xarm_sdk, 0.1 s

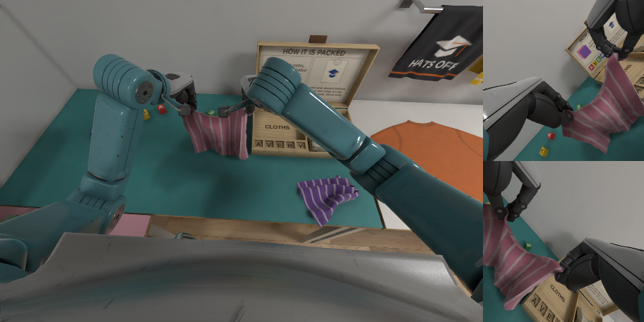R 495 5 1047, 16 3 -99, 97 17 16, 0, tips 15 43 122, 20 55 124, 4 54 123. L 495 169 1048, 17 -3 -99, -97 17 -17, 0, tips 16 -38 125, 23 -50 126, 3 -47 125. Base. Head 3 60. Camera 112 4 1418, 50 3 -87, 6 -100 0
right.set_servo_cartesian([495.0, 5.0, 1046.7, 170.6, -0.1, 100.2])
right.set_gripper_position(0)
right.move_thumb(15.1, 42.5, 121.9)
right.move_index(20.4, 54.7, 124.1)
right.move_middle(4.2, 53.9, 123.0)
left.set_servo_cartesian([494.8, 169.1, 1048.2, -170.1, 0.0, -100.0])
left.set_gripper_position(0)
left.move_thumb(15.6, -37.5, 125.0)
left.move_index(22.5, -49.9, 125.6)
left.move_middle(3.4, -47.1, 124.7)
base.move(0.0, 0.0, 0.0)
head.move(3.2, 60.0)

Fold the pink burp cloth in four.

right.set_servo_cartesian([511.3, 19.2, 1052.0, 170.0, -0.1, 99.3])
right.move_thumb(16.4, 50.1, 118.9)
right.move_index(20.0, 47.8, 121.1)
right.move_middle(4.2, 54.6, 123.4)
left.set_servo_cartesian([510.7, 188.2, 1052.3, -170.1, 0.0, -98.9])
left.move_thumb(17.3, -56.5, 117.4)
left.move_index(19.6, -36.4, 119.6)
left.move_middle(4.1, -43.6, 122.7)
base.move(0.0, -0.1, 0.0)
